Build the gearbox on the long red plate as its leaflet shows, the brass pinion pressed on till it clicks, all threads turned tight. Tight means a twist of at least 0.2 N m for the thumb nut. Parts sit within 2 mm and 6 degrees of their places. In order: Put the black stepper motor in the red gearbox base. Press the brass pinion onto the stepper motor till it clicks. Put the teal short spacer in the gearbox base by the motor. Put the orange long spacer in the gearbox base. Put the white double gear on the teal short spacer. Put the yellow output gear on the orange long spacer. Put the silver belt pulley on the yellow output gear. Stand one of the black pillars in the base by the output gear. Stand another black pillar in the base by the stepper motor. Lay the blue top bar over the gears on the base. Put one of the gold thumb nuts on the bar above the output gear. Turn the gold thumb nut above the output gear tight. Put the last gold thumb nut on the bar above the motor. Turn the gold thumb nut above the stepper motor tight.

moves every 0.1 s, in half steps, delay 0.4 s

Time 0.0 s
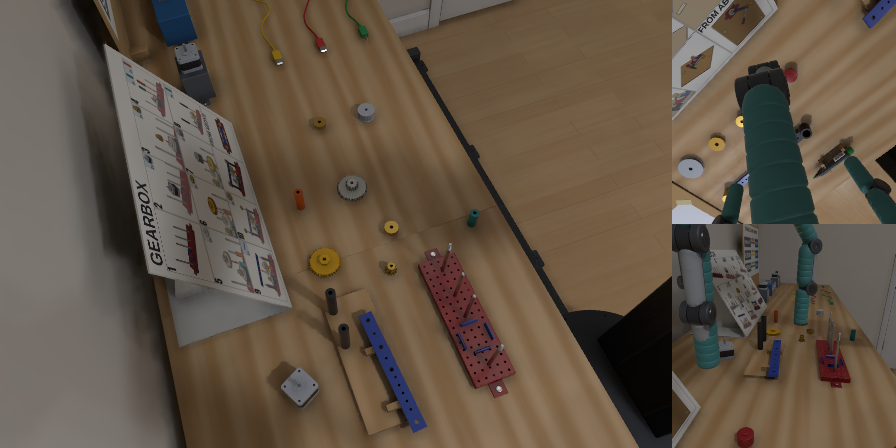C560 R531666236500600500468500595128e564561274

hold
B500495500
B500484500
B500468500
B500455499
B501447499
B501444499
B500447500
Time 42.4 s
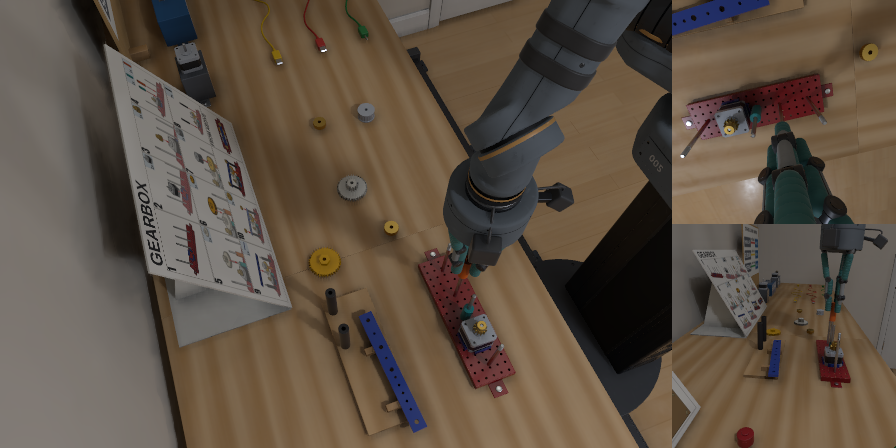C560 R536681337501600500425500566014e561560360

R500556500
R500540500
R500524500
R502510498
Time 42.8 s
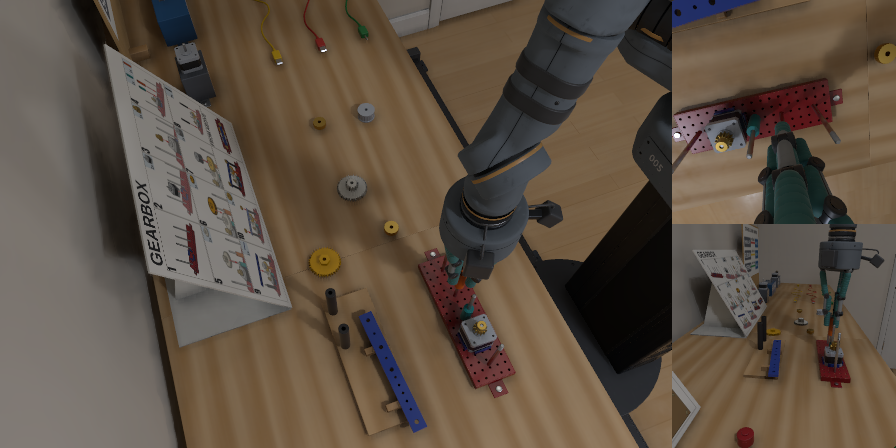C560 R536693337501600500425501566014e556567355

hold
R500502500
hold
R500502500500500500511
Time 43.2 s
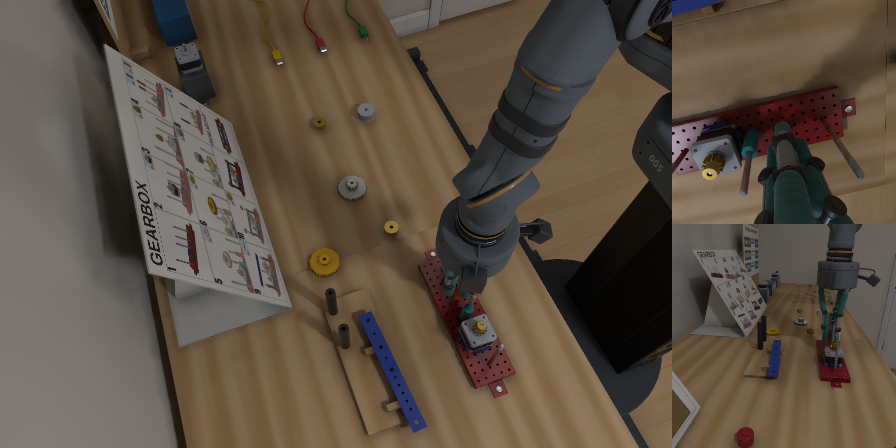C560 R536702337501600500425500566014e552574352

hold
hold
hold
hold
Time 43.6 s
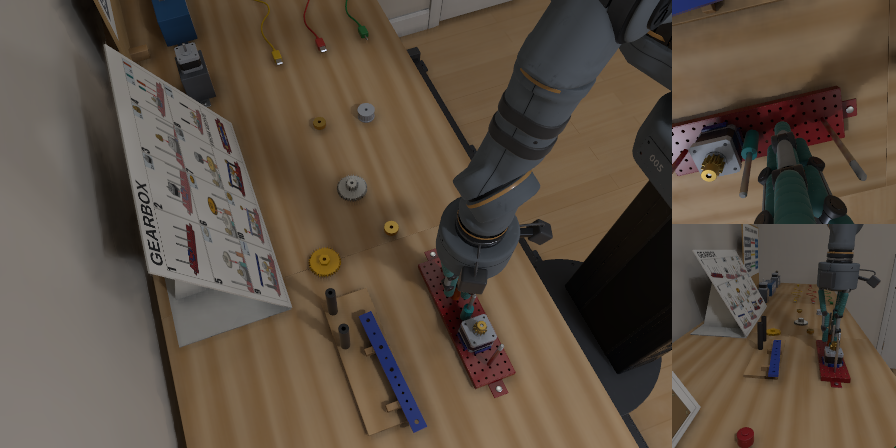C560 R536702337500600500425500566015e552574352

hold
R500474500
R500444498e527460522
R500418500e538444534
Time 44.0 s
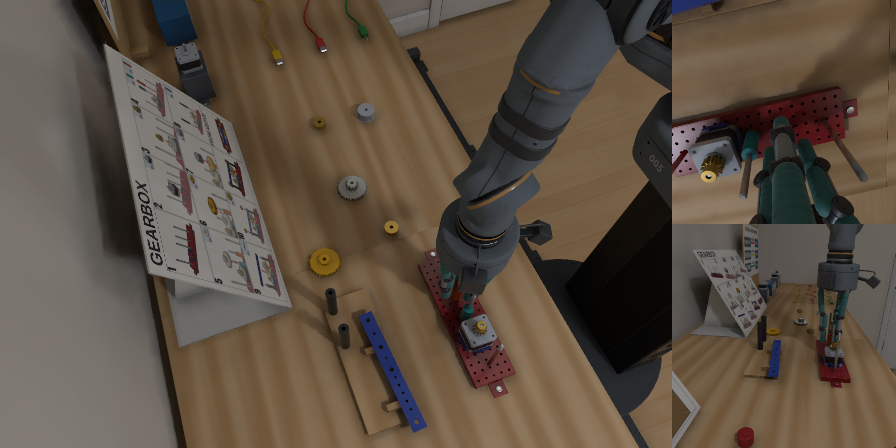C560 R536703337500600500425500566026e552574351

R498406506500500500503
R478426531
R457456555502500498504
R443484575
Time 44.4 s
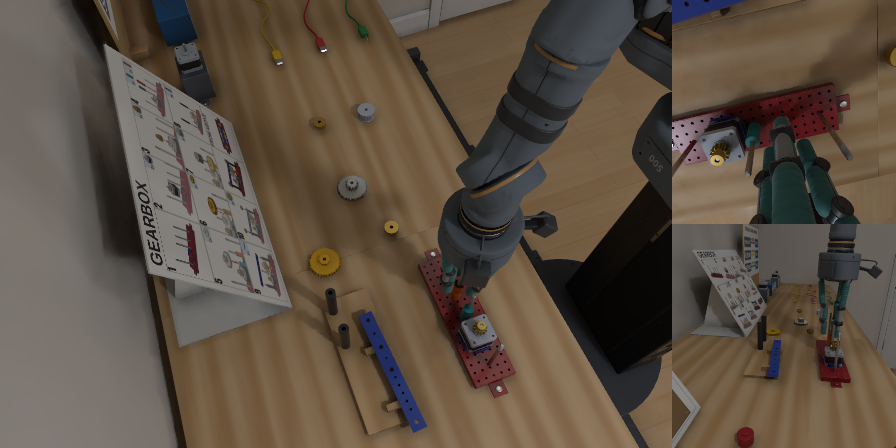C560 R536694336500600500424500566026e555570354

R439504582
R439516582
R441524581500500502505
R441532579
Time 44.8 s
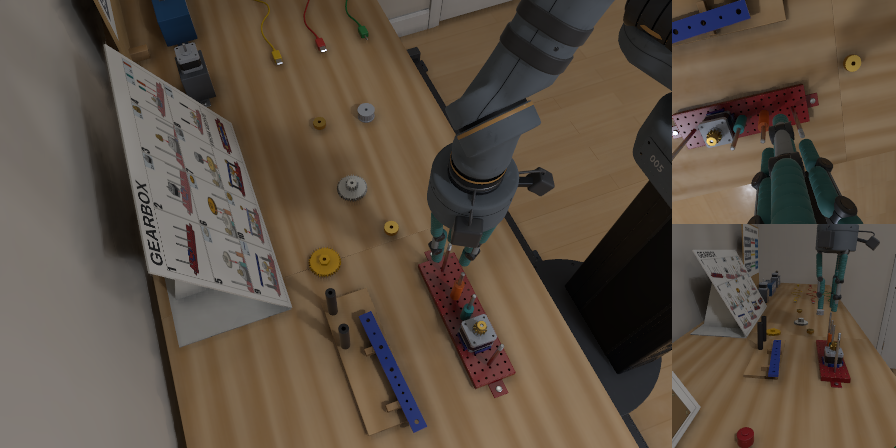C560 R529680345500600500424500566031e559560364

R443538579502500502504
R443540579
R443540577
R441540577e465550546
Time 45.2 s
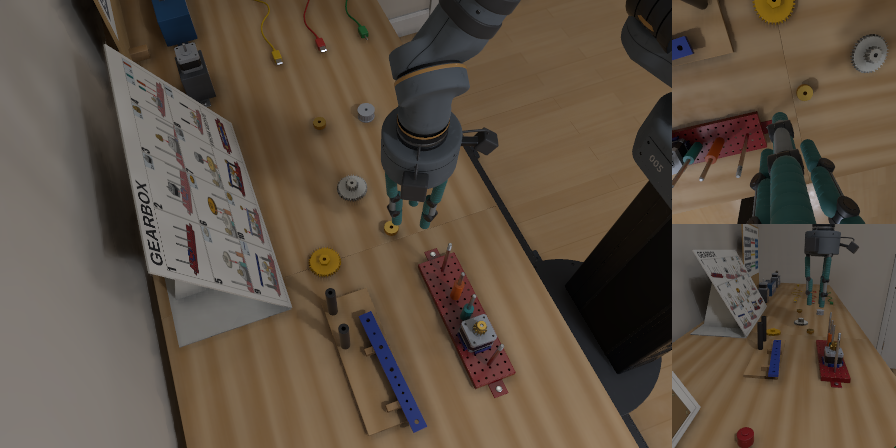C560 R516684362501600499425501566036e551564374

R444538573500500502504
R454532561
R465524546
R481512523
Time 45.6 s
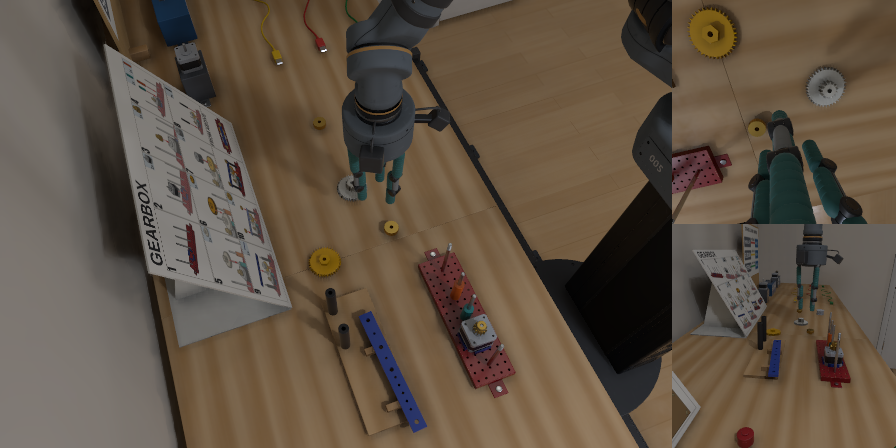C560 R504693379501600500424501565038e541572384

hold
R500500500
hold
R500504500
